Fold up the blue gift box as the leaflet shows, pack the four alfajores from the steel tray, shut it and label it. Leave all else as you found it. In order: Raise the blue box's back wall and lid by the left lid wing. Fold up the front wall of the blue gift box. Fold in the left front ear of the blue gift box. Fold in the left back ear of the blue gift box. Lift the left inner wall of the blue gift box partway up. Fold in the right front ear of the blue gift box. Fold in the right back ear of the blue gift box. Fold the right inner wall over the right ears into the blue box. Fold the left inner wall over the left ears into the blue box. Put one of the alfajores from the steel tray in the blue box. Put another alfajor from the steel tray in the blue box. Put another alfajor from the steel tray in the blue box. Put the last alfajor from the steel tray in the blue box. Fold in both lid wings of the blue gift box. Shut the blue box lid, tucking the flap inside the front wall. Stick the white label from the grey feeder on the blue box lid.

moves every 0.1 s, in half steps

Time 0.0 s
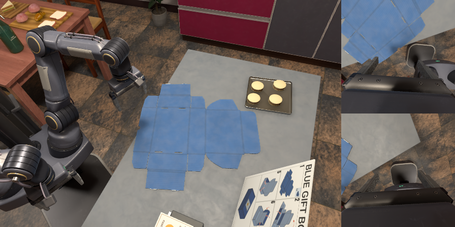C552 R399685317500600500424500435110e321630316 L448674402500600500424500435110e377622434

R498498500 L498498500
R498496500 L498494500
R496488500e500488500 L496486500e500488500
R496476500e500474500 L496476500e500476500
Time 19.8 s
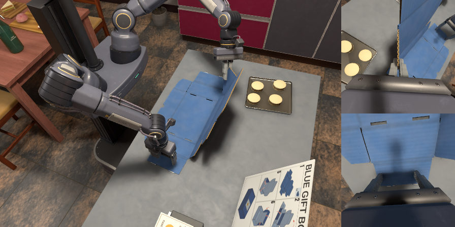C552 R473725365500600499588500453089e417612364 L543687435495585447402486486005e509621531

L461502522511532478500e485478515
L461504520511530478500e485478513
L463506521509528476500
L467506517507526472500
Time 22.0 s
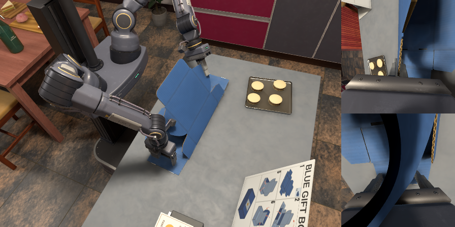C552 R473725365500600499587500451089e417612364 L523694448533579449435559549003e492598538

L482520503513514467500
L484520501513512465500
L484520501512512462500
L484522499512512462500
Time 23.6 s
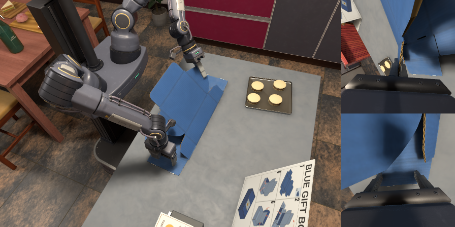C552 R473725364500600499588500452089e417612364 L522695448541579455462560571002e492597533

L521484481505488528500e495490486
L521486481503488530500e512512498
L523486481503488532500e522522503
L525484479503486534500
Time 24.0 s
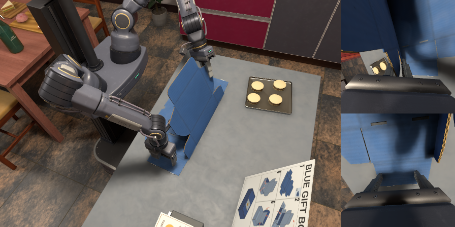C552 R473725364500600499588500452089e417612364 L527692445525588460444547568025e493598532

L527484481503484536500
L527486485503484536500
L527490485503486536500
L529492487503484536500
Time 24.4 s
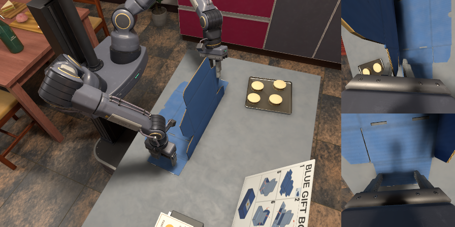C552 R473725364500600499588500452089e417612364 L533689442504593463426527561025e501607531

L534494495503484536500
L540496504503486534500
L547496516501488536500
L551496524497488534500
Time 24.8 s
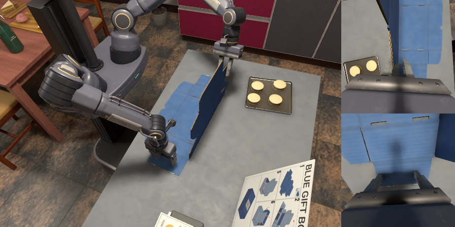C552 R473725364500600499587500451089e417612364 L543688444482591463415505553025e508618528

L541498526497490526500
L529498521497494518500
L514498511
hold
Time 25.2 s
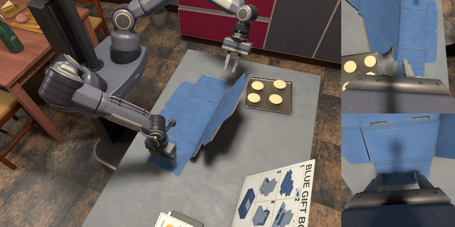C552 R473725364500600499587500451089e417612364 L548688447474588461413496550025e511624527

hold
hold
hold
hold
L498500498
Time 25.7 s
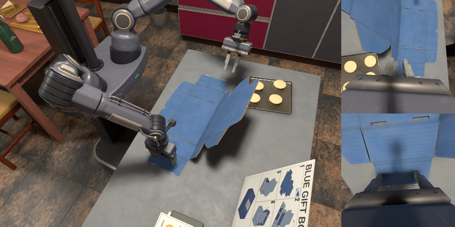C552 R473725364500600499587500451089e417612364 L548688447474588461413497550025e511624527

hold
hold
hold
R498500506 L458518496506498494520
R498476506502504500460 L418538493512498488500
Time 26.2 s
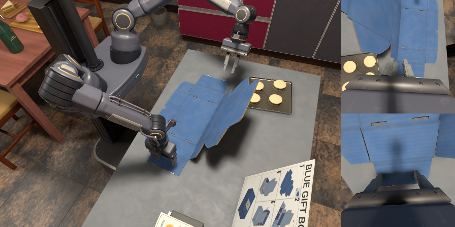C552 R473725364500600499587500451089e417612364 L548688447475589461413497549025e510622528

R500460508500502498460 L400540494515500487500e480458511
R505460514500500498460 L400538494515500487500e482462497
R527472537500500500465 L404542494515498487500
R550480562500498500500 L404544492515498487500
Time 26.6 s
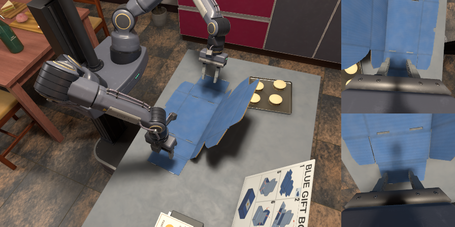C552 R476718368500600500587500450051e417608367 L524699445486595472412501548045e505613528

R563486579 L412538494512500488500
R567490587 L418534495512500488500
R567492587500498500500 L422534495510500488500
R569494587 L416536495512500488500
